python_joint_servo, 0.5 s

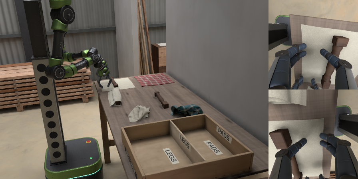R joints -37 -25 123 -25 -66 -140, 330 -88 28, 0 0 -100, -100 0 0, 34, tips 0 -26 145, 12 25 147, -12 25 147. L joints -38 -22 124 -25 -70 -140, 341 75 44, 0 0 -100, 100 1 0, 37, tips 0 27 145, 12 -27 147, -12 -26 147. Torso joints 704. Base. Camera 104 -1969 685, 23 91 -35, 97 -26 -4
right.servo_j([-0.640, -0.429, 2.144, -0.434, -1.154, -2.440])
right.gripper.move(0.034)
right.move_thumb(0.000, -0.026, 0.145)
right.move_index(0.012, 0.025, 0.147)
right.move_middle(-0.012, 0.025, 0.147)
left.servo_j([-0.661, -0.377, 2.155, -0.441, -1.228, -2.443])
left.gripper.move(0.037)
left.move_thumb(0.000, 0.027, 0.145)
left.move_index(0.012, -0.027, 0.147)
left.move_middle(-0.012, -0.026, 0.147)
torso.move(0.704)
base.move(0.000, 0.000, 0.000)

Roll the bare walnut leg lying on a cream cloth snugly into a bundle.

right.servo_j([-0.643, -0.428, 2.113, -0.441, -1.129, -2.423])
right.gripper.move(0.035)
right.move_index(0.012, 0.026, 0.146)
left.servo_j([-0.656, -0.413, 2.105, -0.453, -1.149, -2.409])
left.move_middle(-0.012, -0.026, 0.146)
